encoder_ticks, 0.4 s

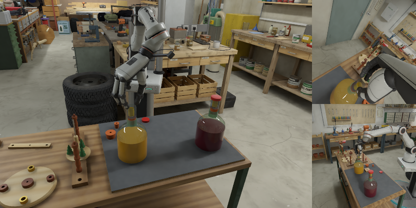R joints -17 36 64 -60 80 55, 788 103 291, 1 0 -100, 64 -77 1, 32, tips 21 40 177, 33 93 178, 9 93 178, -14 57 90, -30 54 82. Torso joints 507. Base. Camera 1564 261 690, -89 -6 -46, -9 100 3
1854,2453,2778,1366,2962,2674,32,21,40,177,33,93,178,9,93,178,-14,57,90,-30,54,82,507,0,0,2048

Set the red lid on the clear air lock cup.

1851,2435,2783,1363,2976,2663,51,21,28,176,33,105,178,9,104,178,-14,57,94,-30,55,83,507,0,0,2048
